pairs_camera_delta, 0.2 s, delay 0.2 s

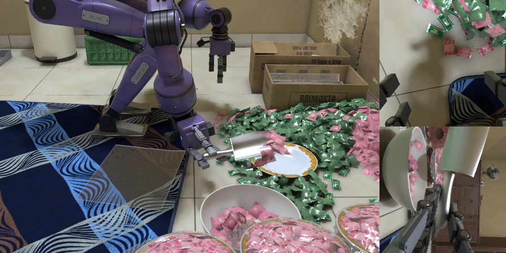R 61 81 1072, 35 43 -83, -18 -84 -51, 19. L 122 -209 1637, 0 88 47, 0 47 -88, 128. Camera 745, 0 -88 -47

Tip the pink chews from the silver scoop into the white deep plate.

R: position x=+30 y=-15 z=+55 rotation rx=+0.2 ry=-3.7 rz=-0.7 grip=-19 | L: position x=+0 y=+0 z=+0
